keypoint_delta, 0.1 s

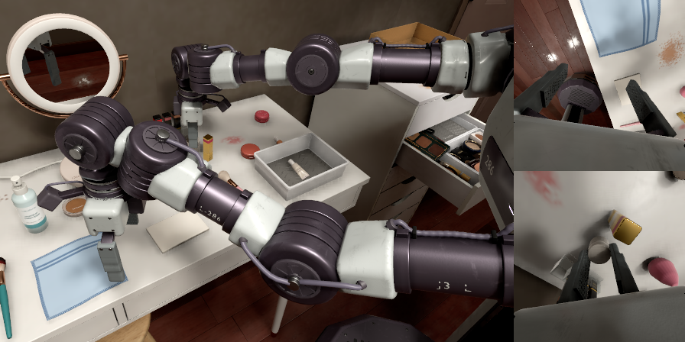R -117 581 768, -1 100 1, 11 1 -99, 33. L -176 502 370, 0 100 0, -6 0 100, 104. Camera 1359, 6 65 75, 100 -9 0

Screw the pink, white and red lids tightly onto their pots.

R497502501501500490502500509 L498502501500500500500500500
